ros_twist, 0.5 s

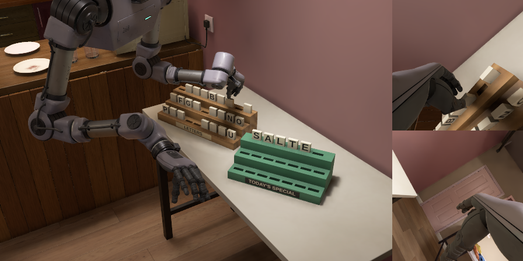R 422 -327 214, 38 -48 -79, 86 -13 49, 96, tips 15 -12 123, 26 105 124, 5 106 125, -16 106 122, -40 102 103. L 243 379 164, -30 12 -95, -28 -96 -3, 17, tips 15 -31 125, 22 -63 126, 5 -62 125, -11 -40 66, -27 -38 59. Base. Camera 876 -1097 965, -41 75 -52, 89 46 -4

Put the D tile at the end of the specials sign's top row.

right_twist: {linear: {x: 0.000, y: 0.000, z: 0.000}, angular: {x: 0.00, y: 0.00, z: 0.00}}
right_gripper: {position: 0.096}
right_thumb: {thumb_x: 0.000, thumb_y: 0.000, thumb_z: 0.000}
right_index: {index_x: 0.000, index_y: 0.000, index_z: 0.000}
right_middle: {middle_x: 0.000, middle_y: 0.000, middle_z: 0.000}
right_ring: {ring_x: 0.000, ring_y: 0.000, ring_z: 0.000}
right_little: {little_x: 0.000, little_y: 0.000, little_z: 0.000}
left_twist: {linear: {x: -0.013, y: 0.008, z: -0.014}, angular: {x: 0.02, y: 0.01, z: 0.07}}
left_gripper: {position: 0.017}
left_thumb: {thumb_x: 0.000, thumb_y: 0.000, thumb_z: 0.000}
left_index: {index_x: 0.000, index_y: 0.000, index_z: 0.000}
left_middle: {middle_x: 0.000, middle_y: 0.000, middle_z: 0.000}
left_ring: {ring_x: 0.000, ring_y: 0.000, ring_z: 0.000}
left_little: {little_x: 0.000, little_y: 0.000, little_z: 0.000}
cmd_vel: {linear: {x: 0.000, y: 0.000}, angular: {z: 0.000}}
